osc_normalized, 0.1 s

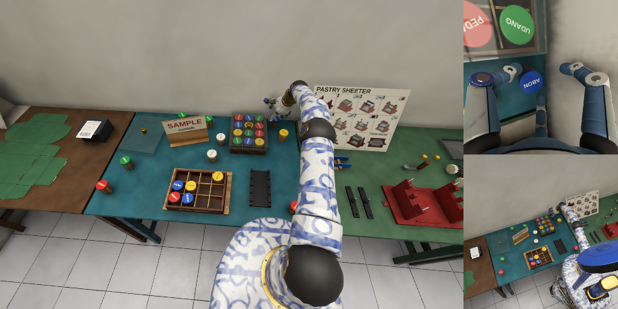R 804 -11 79, 38 21 -90, 81 -54 22, 70, tips 0 -43 147, 37 22 147, -37 22 147. Base. Camera 13 157 794, 58 5 -81, 8 -100 0

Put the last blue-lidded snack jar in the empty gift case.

[-0.003, 0.002, -0.019, 0.000, 0.000, 0.000, 0.01, 0.000, 0.000, 0.000, 0.000, 0.000, 0.000, 0.000, 0.000, 0.000, 0.000, 0.000, 0.000]
